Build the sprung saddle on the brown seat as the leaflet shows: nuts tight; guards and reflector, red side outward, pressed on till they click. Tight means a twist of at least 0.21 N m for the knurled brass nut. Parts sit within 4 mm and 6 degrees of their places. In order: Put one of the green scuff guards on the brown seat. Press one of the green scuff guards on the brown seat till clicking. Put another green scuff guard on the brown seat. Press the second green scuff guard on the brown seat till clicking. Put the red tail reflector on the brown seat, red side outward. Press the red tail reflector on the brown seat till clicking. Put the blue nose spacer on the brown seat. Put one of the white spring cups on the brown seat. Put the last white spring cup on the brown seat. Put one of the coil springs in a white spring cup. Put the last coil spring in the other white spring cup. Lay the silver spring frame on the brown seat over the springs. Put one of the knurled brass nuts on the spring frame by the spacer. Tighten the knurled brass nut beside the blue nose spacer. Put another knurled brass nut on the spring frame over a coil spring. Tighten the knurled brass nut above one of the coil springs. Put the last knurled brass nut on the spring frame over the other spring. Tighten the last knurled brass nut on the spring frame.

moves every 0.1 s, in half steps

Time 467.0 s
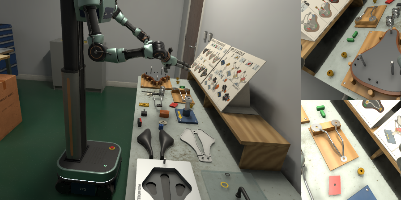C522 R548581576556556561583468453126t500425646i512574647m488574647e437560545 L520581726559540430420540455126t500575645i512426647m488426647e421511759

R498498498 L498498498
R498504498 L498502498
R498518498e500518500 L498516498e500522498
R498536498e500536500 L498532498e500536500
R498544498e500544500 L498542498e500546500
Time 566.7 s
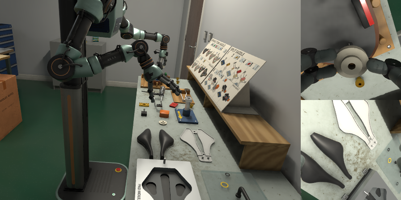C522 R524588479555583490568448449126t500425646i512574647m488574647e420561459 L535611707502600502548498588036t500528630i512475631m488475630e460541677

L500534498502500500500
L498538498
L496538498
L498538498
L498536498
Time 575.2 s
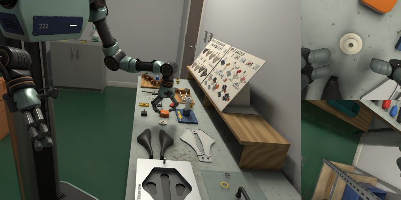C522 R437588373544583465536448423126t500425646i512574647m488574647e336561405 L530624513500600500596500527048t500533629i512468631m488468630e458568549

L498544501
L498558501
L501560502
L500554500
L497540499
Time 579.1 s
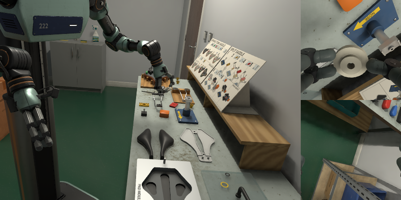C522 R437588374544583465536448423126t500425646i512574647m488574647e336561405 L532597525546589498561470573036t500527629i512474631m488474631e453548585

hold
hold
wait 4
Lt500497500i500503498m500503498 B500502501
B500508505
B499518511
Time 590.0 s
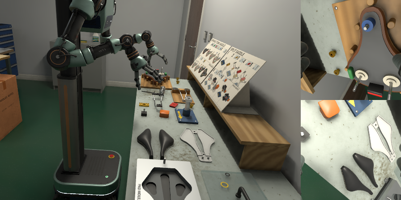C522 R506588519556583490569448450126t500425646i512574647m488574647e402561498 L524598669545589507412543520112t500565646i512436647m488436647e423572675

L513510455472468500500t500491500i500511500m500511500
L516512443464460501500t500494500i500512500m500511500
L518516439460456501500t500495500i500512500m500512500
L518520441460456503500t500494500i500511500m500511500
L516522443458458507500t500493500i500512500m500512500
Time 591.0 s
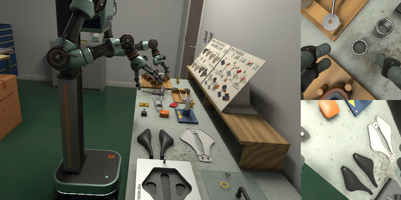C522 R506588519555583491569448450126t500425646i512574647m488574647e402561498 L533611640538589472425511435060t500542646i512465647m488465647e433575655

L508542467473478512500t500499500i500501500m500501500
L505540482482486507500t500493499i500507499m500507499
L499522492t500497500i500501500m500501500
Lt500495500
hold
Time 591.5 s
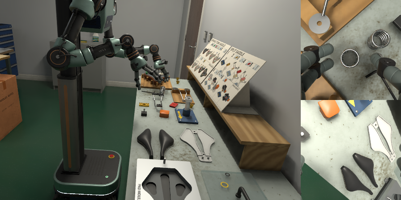C522 R506588519556583491569448450126t500425646i512574647m488574647e402561497 L534618636536587466431500428050t500535646i512468647m488468647e434575654

L498498502
Li500499500
hold
L498510500
L498528500
L496542498498500502500
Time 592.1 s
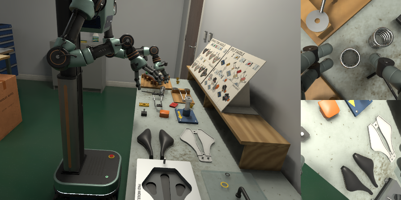C522 R506588519555583491569448450126t500425646i512574647m488574647e402561498 L534622636536587466431500428050t500534646i512467647m488467647e434575654

L498544500
L498542502
L498538500
L498526500
L498512500
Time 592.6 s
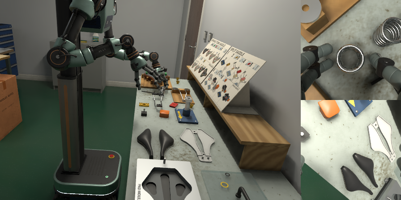C522 R506588519555583491569448450126t500425646i512574647m488574647e402561498 L534632636535587465431499428050t500534646i512467647m488467647e434574654

hold
hold
Lt500494500i500505500m500505500
hold
Lt500494500i500505500m500505500
Lt500494500i500505500m500505500
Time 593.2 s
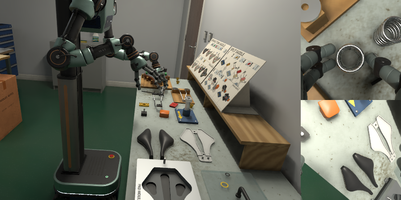C522 R506588519555583491569448450126t500425646i512574647m488574647e402561498 L534632636535587465431499428040t500529646i512472647m488472647e434574654

Lt500494500i500505500m500505500
Lt500494500i500505500m500505500
Lt500499500i500505500m500501500
Lt500496498i500502499m500503499
Lt500492497i500504498m500506498
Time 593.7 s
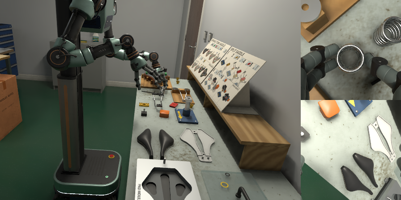C522 R506588519555583491569448450126t500425646i512574647m488574647e402561498 L534632636535587465431499428033t500525646i512476647m488474647e434574654

Lt500487496i500507498m500509498
Lt500487496i500508498m500510497
hold
hold
L498482500
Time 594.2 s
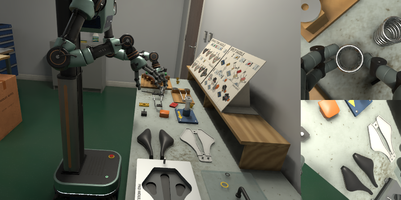C522 R506588519556583491569448450126t500425646i512574647m488574647e402561497 L534632636535587465431499428031t500524645i512476646m488475647e434574654

L498464502
L495442508504496500500
L491424519508488499500
L486414535514478497500
L480414552520468497500
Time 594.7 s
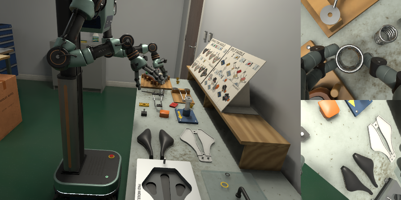C522 R506588519555583491569448450126t500425646i512574647m488574647e402561497 L533614641540589477440506420031t500524645i512476646m488475647e431575654

L476422560518462497500
L477430566514456497500
L477444574508452499500
L476454580500446500500
L472466584494442498500
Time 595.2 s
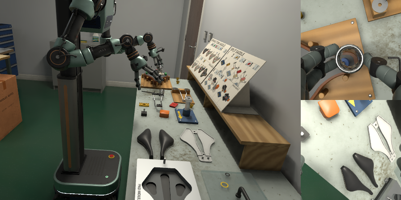C522 R506588519555583491569448450126t500425646i512574647m488574647e402561497 L527599659545589500474513404031t500524645i512476646m488475647e426574661

L470474588488438497500
L470482588486438497500
L470484590484436497500
L472488588486438495500
L472490590490438495500
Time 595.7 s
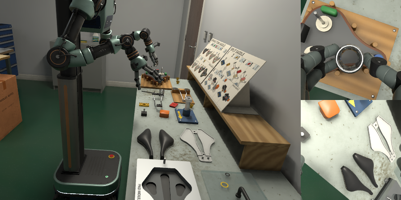C522 R506588520556583491569448450126t500425646i512574647m488574647e402561497 L519595685543589516536500407031t500524645i512476646m488475647e420564692

L472494588496442496500
L472498586500446498500
L475514576504454498500
L478532564508462499500
L485548539506476500500
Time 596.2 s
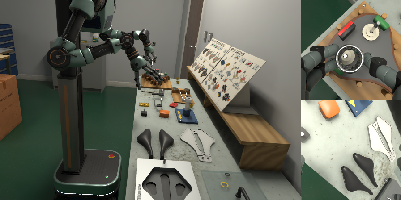C522 R506588520555583490569448450126t500425646i512574647m488574647e402561497 L513599705534587535571501429031t500524645i512476646m488475647e417552708

L491558515
L496556502502498500500
L498548498
L500528498
hold
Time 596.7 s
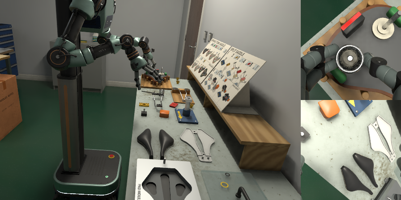C522 R506588519555583490569448450126t500425646i512574647m488574647e402561498 L513611706533587536572501431031t500524645i512476646m488475647e415559698

hold
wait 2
L498506498498500500500
L498514498496502502500
L500518498
L500516498
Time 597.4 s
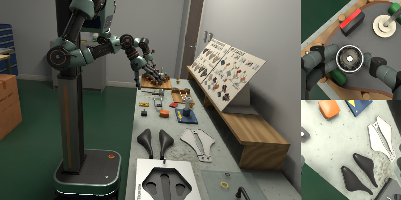C522 R506588519556583490569448450126t500425646i512574647m488574647e402561498 L513614706533588534572501430031t500524645i512476646m488475647e415560698

L498508498
hold
hold
L498498500t500494499i500504499m500505499
Lt500501500i500501500m500501500
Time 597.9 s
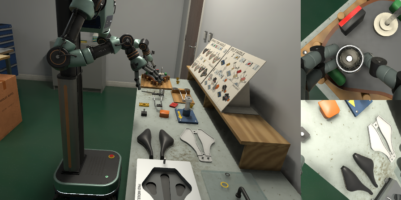C522 R506588519556583490569448450126t500425646i512574647m488574647e402561498 L513615706533588534572501430032t500524646i512476646m488475647e415561697

Lt500501500i500498500m500499500
Lt500502500i500497500m500497500
Lt500503500i500496500m500496500
Lt500505500i500496500m500495500
Lm500498500
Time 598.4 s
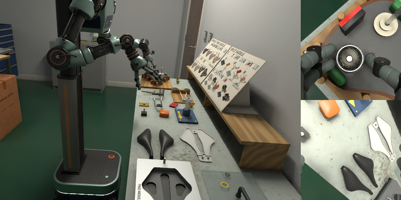C522 R506588519556583490569448450126t500425646i512574647m488574647e402561498 L513615706533588534572501430042t500529646i512471647m488470647e415561697

hold
hold
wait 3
L498478500t500503500i500497500m500497500
L498456498
L499436490500506502500i500497500
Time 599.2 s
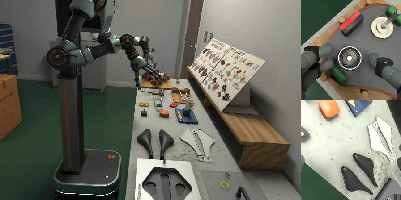C522 R506588519556583490569448450126t500425646i512574647m488574647e402561498 L513609706533588534571501430048t500533646i512468647m488467647e415559700

L502432478500518504500
L507448457502534506500
L508474441505544508500
L509484433505552508500
L511486433504554506500
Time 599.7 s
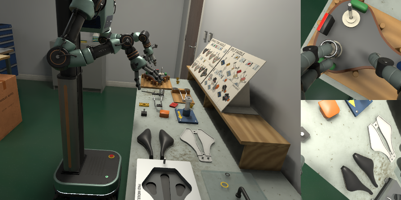C522 R506588519555583490569448450126t500425646i512574647m488574647e402561498 L515599693538589524541507409050t500534646i512467647m488467647e417559699

L511486433504554504500
L509486435506550502500
L506488447506542502500
L505492464504530500500
L503494480502516500500
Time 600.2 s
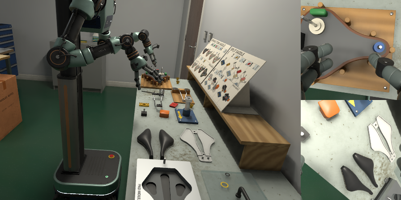C522 R506588519555583490569448450126t500425646i512574647m488574647e402561498 L518597679544589513506512401050t500534646i512467647m488467647e417566689

hold
hold
hold
hold
B500499500
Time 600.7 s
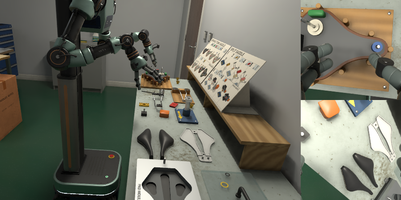C522 R506588519556583490569448450126t500425646i512574647m488574647e402561498 L518597678544589513505512401050t500534646i512467647m488467647e417566688

B502491500
B506477500
B510462500
B512452500
B512447499
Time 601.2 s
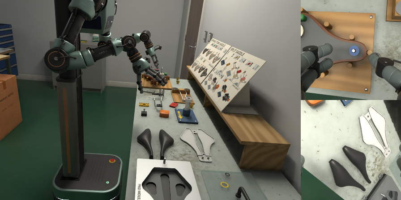C522 R511588503556583490569448450126t500425646i512574647m488574647e406561482 L522597662544589513505512401050t500534646i512467647m488467647e421566673

B512449499
B510457500
B507471500
B503488500
hold
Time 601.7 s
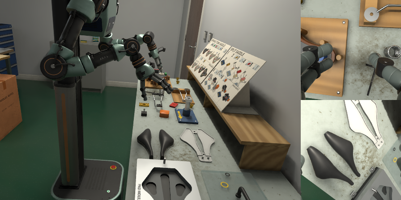C522 R515589485555583491569448450126t500425646i512574647m488574647e411562465 L527597644543589513505513401050t500534646i512467647m488467647e426566655

hold
hold
hold
hold
hold
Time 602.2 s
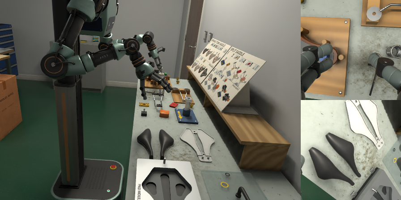C522 R515588486555583490569448450126t500425646i512574647m488574647e411561465 L526597645544589513505512401050t500534646i512467647m488467647e426566655

hold
hold
L499504490500510502500
L504508474498522504500
L507514457498536504500
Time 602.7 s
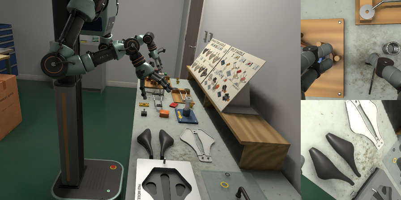C522 R515588487556583490569448450126t500425646i512574647m488574647e411561465 L527598642543590508494511401050t500534646i512467647m488467647e427567653

L508520449496544504500
L508526445494548502500
L510526447492548501500
L509530451490548501500
L509534453488546499500
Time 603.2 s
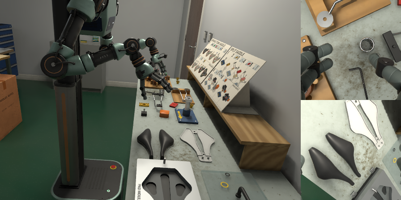C522 R515588487556583490569448450126t500425646i512574647m488574647e411561465 L530606628539590484452505412050t500534646i512467647m488467647e429570646

L507538455488542497500
L507542457486540495500
L504544468490530495500
L501544480494518496500
L499526492496508498500
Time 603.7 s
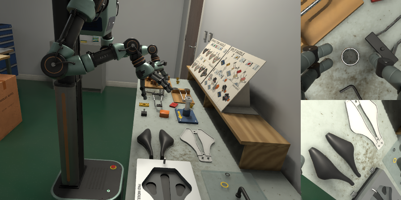C522 R515588486555583490569448450126t500425646i512574647m488574647e411561465 L531617619535587466431500428050t500534646i512467647m488467647e431572642

hold
L498500502
hold
L498502500
L498518498
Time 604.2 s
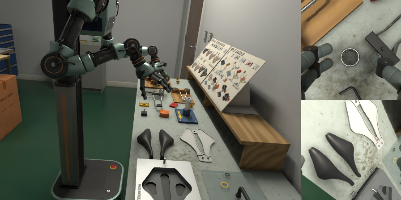C522 R515588486555583490569448450126t500425646i512574647m488574647e411561465 L532618619536587465430500428050t500534646i512467647m488467647e431572642

L500536496
L500544496
L500544500
L498540500
L498534500
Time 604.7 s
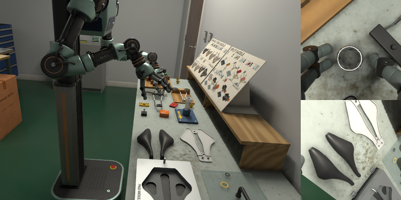C522 R515588486555583490569448450126t500425646i512574647m488574647e411561465 L532630618535587465430499428050t500534646i512467647m488467647e432573638

L498518500502500498500
L498506500
hold
hold
Lt500495500i500504500m500505500
Lt500494500i500505500
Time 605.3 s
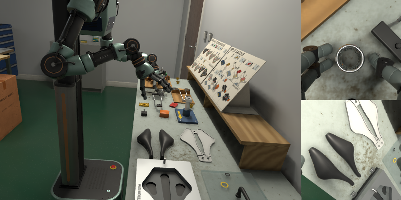C522 R515588486555583490569448450126t500425646i512574647m488574647e411561465 L532632618536587466430501428048t500533646i512468647m488468647e432573637

Lt500494500i500505500m500506500
Lt500494500i500505500m500506500
Lt500494500i500505500m500506500
Lt500494500i500505500m500506500
Lt500499499i500505500m500501499
Lt500496498i500502499m500503498
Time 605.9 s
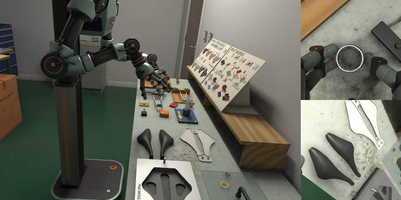C522 R515588486555583490569448450126t500425646i512574647m488574647e411561465 L532632618536587466430501428034t500526646i512475647m488475647e431573637

Lt500491497i500505498m500507498
L498498500t500487496i500507498m500509498
Lt500487496i500508498m500510498
hold
hold
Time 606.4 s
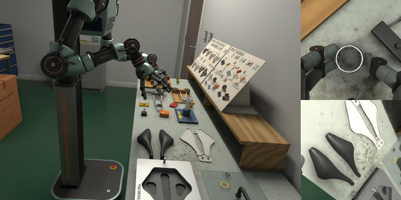C522 R515588486555583490569448450126t500425646i512574647m488574647e411561465 L532632618536587466430501428031t500524645i512476646m488475647e431573637

L498484500
L498466502
L499444510502496500500
L497428520508490501500
L499422536516482501500
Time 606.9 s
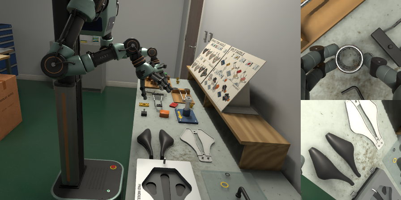C522 R515588487555583490569448450126t500425646i512574647m488574647e411561465 L532619621537588471434503425031t500524645i512476646m488475647e431572641

L500428550522474498500
L500432560524468498500
L501434566522464496500
L503440574518460497500
L502450580512456497500
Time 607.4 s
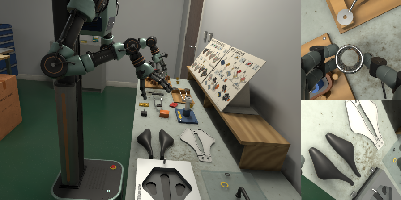C522 R515588486556583490569448450126t500425646i512574647m488574647e411561465 L533603639543590501462520410031t500524645i512476646m488475647e430569648

L502458590506450496500
L503468596500446494500
L503476600491442493500
L501482604487440491500
L501486604487440489500
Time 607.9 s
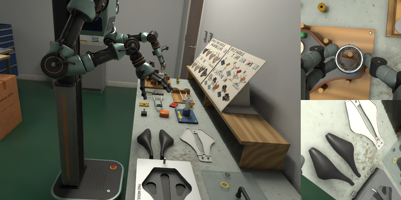C522 R515588487556583490569448450126t500425646i512574647m488574647e411561465 L534596666543588519512515402031t500524645i512476646m488475647e432556672

L503488604487442489500
L504488606487442491500
L501492602489446491500
L503494602493450492500
L503500600496454494500
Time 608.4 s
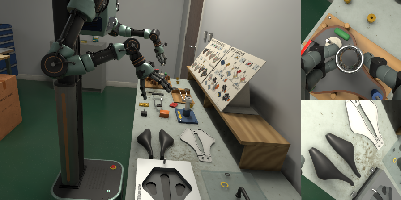C522 R515588487556583490569448450126t500425646i512574647m488574647e411561465 L535595695537588531559504419031t500524645i512476646m488475647e434539687

L502516588498462496500
L501534566498472498500
L499550538500482498500
L499556512
L498554498
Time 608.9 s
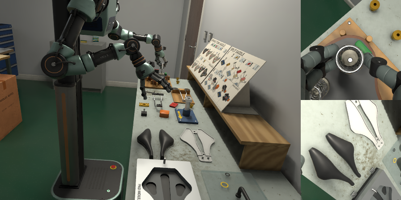C522 R515588487555583490569448450126t500425646i512574647m488574647e411561465 L535606707532587536572502431031t500524645i512476646m488475647e437545682

L498544496
L498524498
L498508498
L498498498
hold
hold
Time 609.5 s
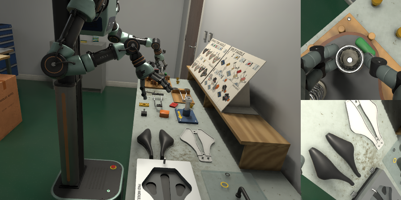C522 R515588487555583490569448450126t500425646i512574647m488574647e411561465 L535611707533587536572502431031t500524645i512476646m488475647e438549678

hold
hold
L498494498
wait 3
L496506496
L494514496500500498500
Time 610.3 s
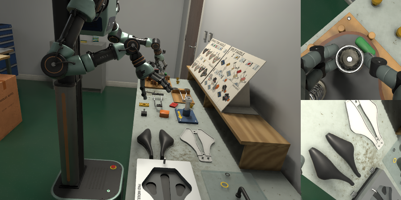C522 R515588487555583490569448450126t500425646i512574647m488574647e411561465 L535612707533587536572502431031t500524645i512476646m488475647e438550678

L496518496
L496516498
hold
L498500498
hold
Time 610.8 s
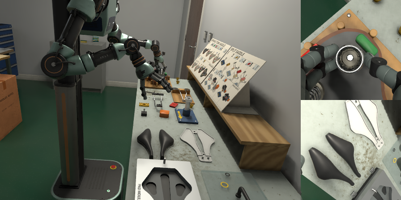C522 R515588487555583490569448450126t500425646i512574647m488574647e411561465 L535615707533587536572501431031t500524645i512476646m488475647e437551677

hold
Lt500492498i500506498m500508498
Lt500497499i500502499m500503499
Lt500501500i500499500m500499500
Lt500502500i500498500m500498500
Lt500503500i500497500m500497500
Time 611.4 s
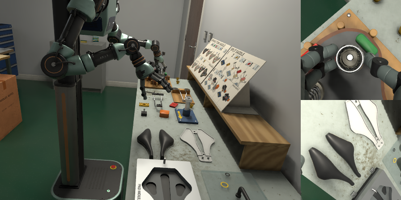C522 R515588487555583490569448450126t500425646i512574647m488574647e411561465 L535615707533587536572501431035t500526646i512474646m488474647e437551677

Lt500504500i500496500m500496500
Lt500505500i500496500
Lt500503500i500498500
hold
hold
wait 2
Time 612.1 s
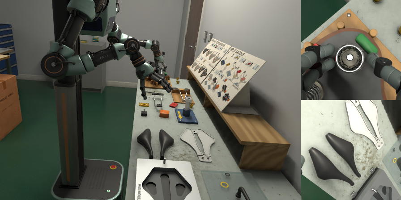C522 R515588487555583490569448450126t500425646i512574647m488574647e411561465 L535615707533587536572501431044t500531646i512470646m488470647e437551677

L498474498t500508500i500492500m500492500
L500448496500502500500t500510500i500490500m500491500
L505428484500512502500
L512428465502522504500
L522442438506538504500
